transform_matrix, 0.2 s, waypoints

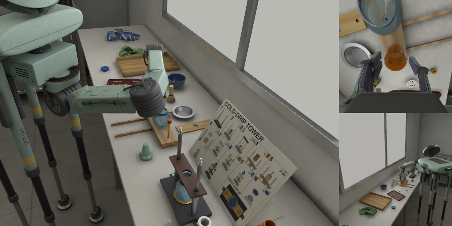R 435 330 104, 0 0 -100, -87 -49 0, 69. Base. Camera 903 -628 785, -31 76 -57, 92 40 4
matrix: 0.492 -0.870 0.001 0.435 -0.870 -0.492 0.001 0.330 0.000 -0.001 -1.000 0.104; gripper: 0.069
base: 0.000 0.000 0.000

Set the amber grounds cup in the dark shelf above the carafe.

matrix: 0.492 -0.870 0.002 0.435 -0.870 -0.492 0.002 0.330 -0.001 -0.002 -1.000 0.099; gripper: 0.048
